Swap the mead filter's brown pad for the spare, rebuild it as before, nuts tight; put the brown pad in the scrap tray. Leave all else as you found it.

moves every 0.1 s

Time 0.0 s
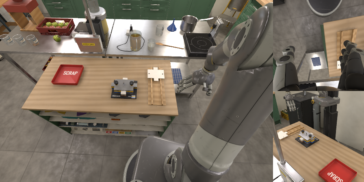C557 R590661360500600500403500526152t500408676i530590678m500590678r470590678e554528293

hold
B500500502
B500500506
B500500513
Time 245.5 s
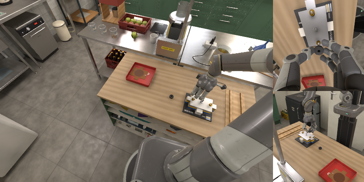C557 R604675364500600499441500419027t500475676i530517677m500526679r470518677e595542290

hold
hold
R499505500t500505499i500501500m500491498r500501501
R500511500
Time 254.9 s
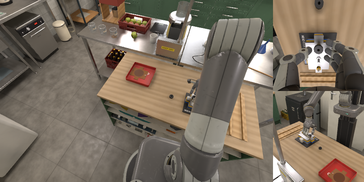C557 R603687364501600500533500595042t500466676i530531678m500532678r470532678e557544317

R500500499500447501500
R501500500500447500500
R501500500500446500500
R500500500500446500500e516498491
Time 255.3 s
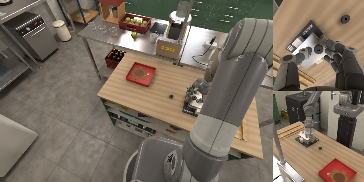C557 R604687364501600500452500588042t500466676i530531678m500532678r470532678e566543312

R500500500500447500500
R500500500500447500500
R501500500500446500500
R501500500500446500500
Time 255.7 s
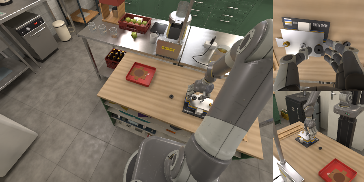C557 R604687364500600501406500533042t500466676i530531678m500532678r470532678e574542308

R500500501500447500500
R499501501500447500500
R499502500500447500500e516503494
R500503500499455501500
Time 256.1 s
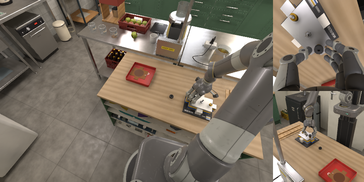C557 R604688364500600501418501443042t500466676i530531678m500532678r470532678e582543304

R500503500500466500500e521506491
R500502500500480500500
R500500499500493500500
hold
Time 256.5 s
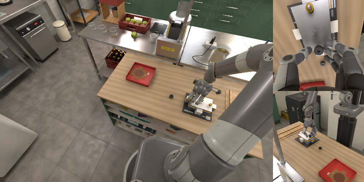C557 R604688364500600500441500419042t500466676i530531678m500532678r470532678e587544302

hold
Rt500501500i500498500m500498500r500498500e505501498
R501500500500501500500t500510500i500494500m500490500r500494500
R500500500500502500500m500490500e505502497
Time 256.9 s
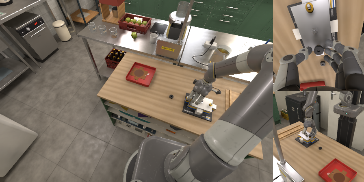C557 R604689364500600500441500419038t500468676i530529678m500529678r470530678e589545301

R499500500500504500500t500505500i500494500m500495500r500494500e505502497
R500500500500508500500t500501500i500495500m500501500r500494500e501500499
R501500500500513500500t500506498i500497499m500496499r500497499
R500500500500522500500t500517494i500493497m500489497r500493497
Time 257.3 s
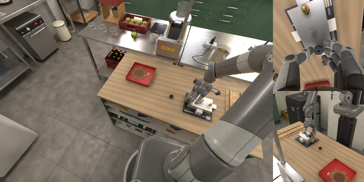C557 R604688364500600500431500428031t500473676i530523678m500527679r470523678e589545301

R500500500500531500500t500526489i500489496m500483495r500489496
R500500499500542500500t500525489i500490496m500484494r500490496
R499500499500551500500t500523491i500492498m500482495r500493498
R498499499500554500500t500519493i500497500r500498500
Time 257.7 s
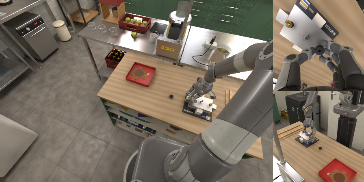C557 R604689364500600500404500471026t500478674i530513674m500527678r470513674e584544303

R497499499500555500500t500515494i500501501m500484496r500501501
R497500499500555499500t500512496i500504502m500486497r500503502e477496511
R497500500500555499500t500508497i500505502m500488497r500505502
R497499501500555500500t500505499i500506502m500489498r500506502
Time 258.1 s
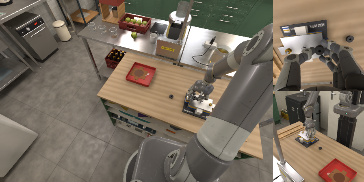C557 R604689363500600500421500561026t500478675i530514676m500527679r470515676e576543308

R498500501500555500500t500504499i500505501m500491498r500505501
R498500501500554499500t500503499i500504501m500492498r500504501
R499500501500555499500i500503501m500493498r500503501
R499500501500555500500m500492498
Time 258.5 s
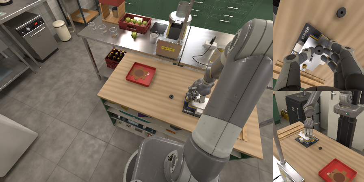C557 R604689363500600500494500600028t500475676i530520677m500526679r470520677e568543312

R499500501500554500500t500507498i500500499m500491498r500499500
R500500501500554500500t500509497i500499499m500490497e477505513
R500500501500555500500r500498499
R500500501500555500500t500510497i500499500
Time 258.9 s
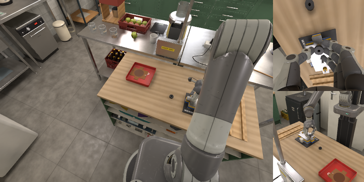C557 R603689364500600500571500570027t500475676i530519676m500526679r470519677e559545317

R500500501500554499500m500490497
R500500501500554499500t500511497i500498500r500499500
R501500501500554500500
R501500501500554500500t500510497i500499500m500489497
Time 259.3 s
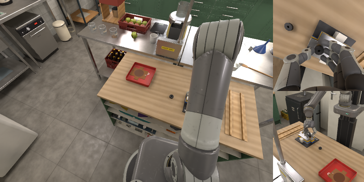C557 R603689364500600500600500494027t500476676i530518676m500526679r470518677e550548322

R501500501500554500500t500508497m500491497
R501500500500554500500t500507498i500501501m500491498r500501501
R502500500500555500500t500505499i500502501m500492498r500502501
R501500500500554500500t500504499i500502501
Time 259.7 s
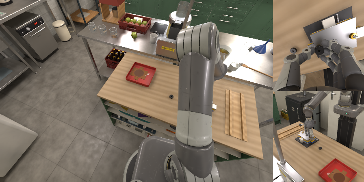C557 R603689364499600500562501421027t500476676i530519677m500527679r470519677e540554327

R501500499500552500500t500503499i500502500m500493498r500502500e472523515
R501501499499553500500t500502499i500503500r500502500
R501501500499554500500t500502499m500494498r500502500
R501500500500554500500t500503499i500501500m500493498
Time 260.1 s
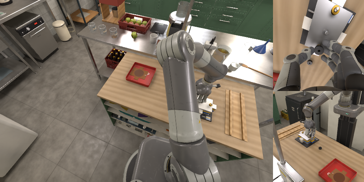C557 R604689364499600500483500401028t500475676i530521677m500526679r470521677e529564333

R500500499500554499500t500506498i500498500m500491498r500499500
R500500500500554500500t500510497i500496499m500489497r500497499
R500500500500554500500t500511496m500489497r500496499
R500500500500555500500
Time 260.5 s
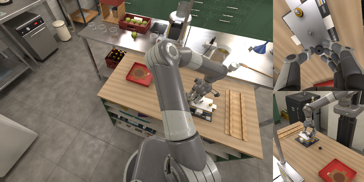C557 R604689364500600500415500447027t500476676i530519677m500526679r470519677e520576337

R499500500500553500500t500508497m500490497r500499500
R499500500500543500500t500507498i500501500m500491497r500501500e486528506
R499500500500531500500t500506498e485533506
R499500500500517500500i500501501m500492498e489525504
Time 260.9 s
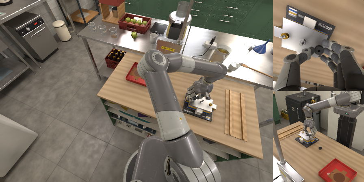C557 R604689364500600500401500511027t500476676i530519676m500526679r470519677e513589340

R499500501500506500500m500491497
Rt500508497
Ri500499500m500491498
Rt500506498m500493498
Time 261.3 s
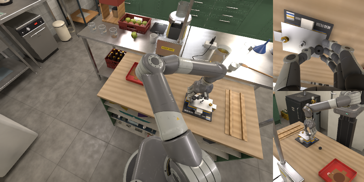C557 R604689364500600500401500517027t500475676i530519677m500526679r470519677e511592341

Rt500502499i500500499m500497499e500504501
R500500501501498500500t500499500i500501500m500501500r500501500e498507501
R500500501500497500500t500498500i500503500m500502500r500502500e498507501
R500500500500495500500t500497500i500504501m500503500r500504500e499506501
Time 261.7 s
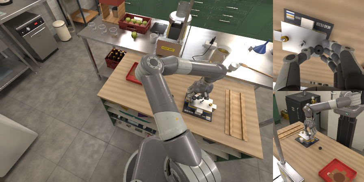C557 R604689364500600500401500515030t500474676i530519677m500527679r470520677e511594341

R500500500500489500500t500496500i500505500m500504500r500505500e500501500
R500500499500483500500t500492500i500510501m500506500r500509501
R500499499500476500500t500494500m500503500r500508501
R500498500500469500500m500501499r500506501
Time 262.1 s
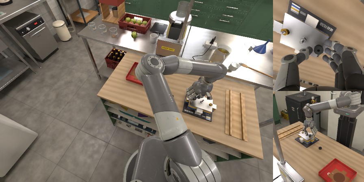C557 R604689364500600501401500490041t500467676i530528678m500532679r470528677e512592340

R500497500500460500500i500503500e513469495
R500497500500452500500r500502500
R500498500500447500500
R500499500499446500500r500501500
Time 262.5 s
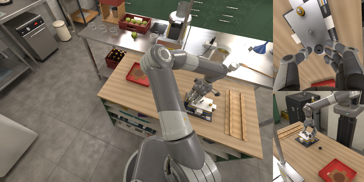C557 R603688364499600501432500427042t500466676i530531678m500531678r470531678e518578338

R500499500500446499500
R500500500500447500500
R500500500500447500500
R500499500500446500500
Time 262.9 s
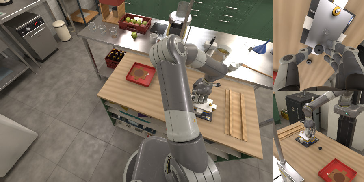C557 R604688364499600500498500400042t500466676i530531678m500531678r470531678e526566334

R499499499500446500500
R499500499500447500500
R500500500500447500500
R500500500500446500500
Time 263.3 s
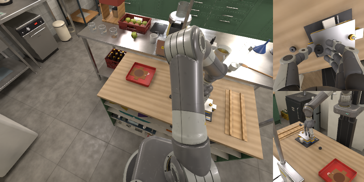C557 R603688364500600500579500439042t500466676i530531678m500531678r470531678e536556329

R500499499500446500500
R500499499500447500500e519487489
R500500499500447500500
R499500499500446500500
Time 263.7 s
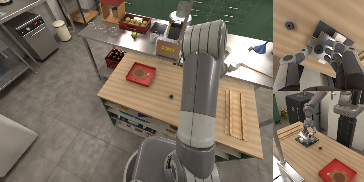C557 R603688364500600500598500519042t500466676i530531678m500531678r470531678e545550323

R500500499500446500500
R501500499500447500500
R501500500500447500500
R500500500500446500500
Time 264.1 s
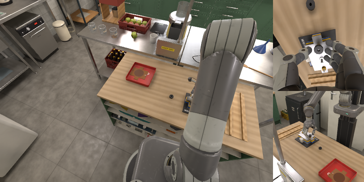C557 R603688364501600500552500586042t500466676i530531678m500531678r470531678e555545318

R500500499499447500500
R501499500499447500500e517496491
R500500501500447500500
R500500500500447501500
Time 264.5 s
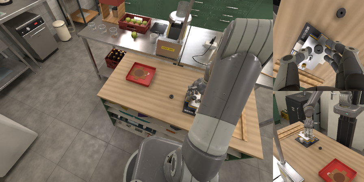C557 R603688364501600500471500596042t500466676i530531678m500531678r470531678e564543313

R501500499500446501500
R501500500500446500500
R500500501500447500500e515499492
R500500501500447500500
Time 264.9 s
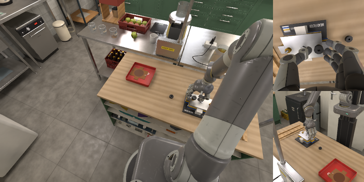C557 R604688364500600500414500552042t500466676i530531678m500531678r470531678e572542309

R500500500500446500500
R500500499500446500500
R500501500500447501500
R500502501500447501500
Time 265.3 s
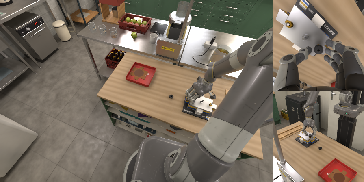C557 R604688364500600500408500461042t500466676i530531678m500531678r470531678e581543305

R500503501500455500500
R500503500500466500500e518504492
R499502500500480500500
hold
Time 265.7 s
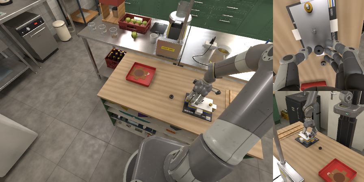C557 R604689364500600500441500420042t500466676i530531678m500531678r470531678e588545302

hold
Rt500502500i500499500m500499500r500499500e505501497
Rt500506500i500495500m500495500r500491500
R501500499500502500500r500490500e505501497
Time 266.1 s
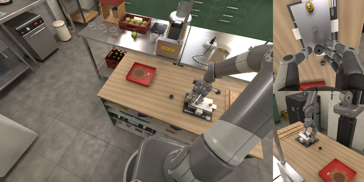C557 R604689364500600500441500419039t500468676i530530678m500530678r470529678e589545301

R500500499500504500500t500506500i500495500m500495500r500496500e504501497
R500500500500508500500t500505500i500495500m500499500r500496500
R500500500500513500500t500505500i500495500m500501500r500498500
R500500500500522500500t500505498i500499499m500497499
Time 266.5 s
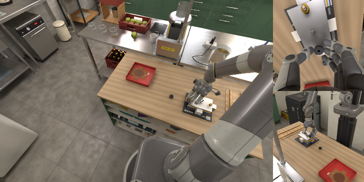C557 R604689364500600500431500427031t500473676i530524678m500528678r470522678e589545301

R500500500500531500500t500516494i500494498m500491498r500493498
R500500499500542500500t500524489i500490496m500486496r500488496
R500500499500551500500t500523490m500486496r500489496
R498499499500554500500t500522491i500492498m500484496r500492498
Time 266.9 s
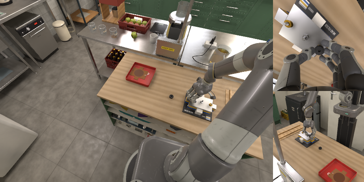C557 R604689364500600500402500482026t500478674i530515675m500527678r470512675e584544304

R497499499500555500500t500518493i500497500r500497500
R497499499500555500500t500516494i500500501m500485496r500501501
R497499500500554499500t500512496i500503501m500488497r500503501
R497499500500554499500t500509497i500505501m500490497r500505501
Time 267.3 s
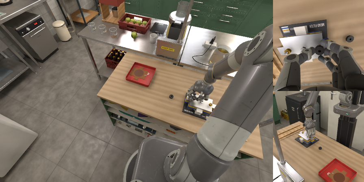C557 R604689364500600500421500561026t500478675i530513675m500527678r470511675e576543308

R497499501500555500500t500506498i500506502m500491498r500505502
R498499501500555500500t500505499m500492499r500505502
R498499502500555500500i500503501m500492498e476502513
R498500502500554500500
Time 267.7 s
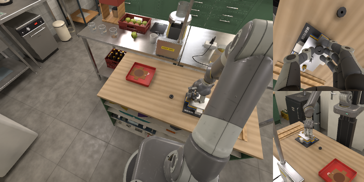C557 R604689363500600500494500600027t500476676i530519677m500526678r470516677e568543312

R499500502500554499500t500506498m500493498
R499500501500555500500t500505498i500502500m500494498r500502500
R499500502500555500500i500502501
R500500502500554500500
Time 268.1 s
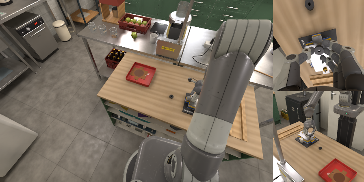C557 R603689364500600500571500570027t500476676i530520677m500526678r470518677e559545317

R500500502500554500500t500507498i500499500r500499500
R500500502500554500500t500510496i500497499m500492498r500497499
R500500501500555500500t500511496
R501500501500555499500i500497499m500491498
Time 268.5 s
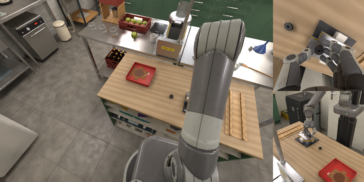C557 R603689364499600500600501494027t500476675i530519677m500526678r470516676e550548322

R501499501500554499500t500510497
R501500501500554500500i500499500
R502500500500554500500t500509497
R502499500500553500500t500508497i500501500e475518513
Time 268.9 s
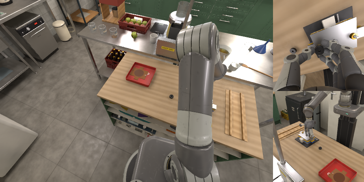C557 R603689364500600500562500421027t500477675i530518676m500527678r470516676e540554327

R501500500500553500500t500507498m500491498r500501501e471523515
R501500499500553500500t500506499i500502501
R501500499500554500500m500492498
R501500499500555500500t500505498r500501500
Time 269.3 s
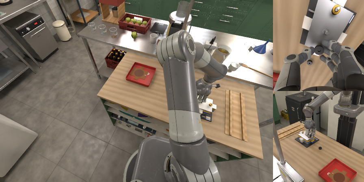C557 R603689364499600500484500401027t500476676i530519677m500526679r470517677e529564333

R501500499500554500500t500504498i500501500m500494498r500501500
R501500499500554500500t500503498i500502500r500502500
R500500499500555500500t500503499
R500500499500555500500t500505498i500501500m500492498
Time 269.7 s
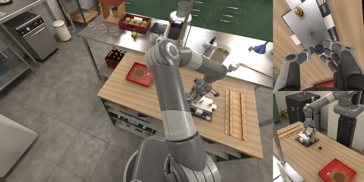C557 R604689364500600501415500447029t500474676i530521677m500527678r470518677e520575337

R500501498500554500500t500510497i500498500m500491498r500498500
R500501499500544500500t500514495i500495498m500490497r500495498e485530507
R500501499500531500500t500515495e485536507
R499501499500517500500t500513496i500497499r500497499
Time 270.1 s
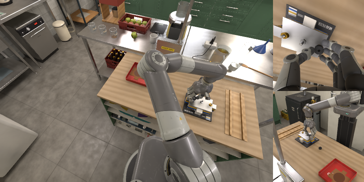C557 R604689364501600500401500510027t500476675i530517676m500527678r470515676e513589340

R499500500500506501500t500511496e497510502
Rt500510497i500500501r500501501
R499501499500500500500i500501501m500490498
Rt500508498m500491498
